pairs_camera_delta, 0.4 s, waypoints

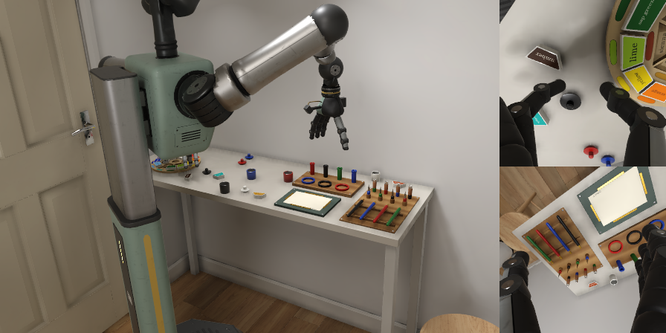R 267 -90 1570, 6 92 38, -48 -31 82, 126, tips 0 -75 145, 23 74 147, 0 74 147, -23 74 147. L -258 -27 2056, 7 93 35, -19 -33 92, 40, tips 0 30 145, 23 -102 129, 0 -28 147, -23 -103 129. Base. Camera 797, -6 -92 -38

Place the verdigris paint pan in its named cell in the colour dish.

R: position x=+0 y=+0 z=+0 index index_x=+0 index_y=+0 index_z=+0 middle middle_x=+0 middle_y=+0 middle_z=+0 ring ring_x=+0 ring_y=+0 ring_z=+0 | L: position x=+114 y=+28 z=-49 rotation rx=-1.8 ry=-17.1 rz=-7.3 grip=-1 thumb thumb_x=+0 thumb_y=-1 thumb_z=+0 index index_x=+0 index_y=+0 index_z=+0 middle middle_x=+0 middle_y=-1 middle_z=+0 ring ring_x=+0 ring_y=+1 ring_z=+0 | base forward=+0 left=+0 turn_left=+0.0
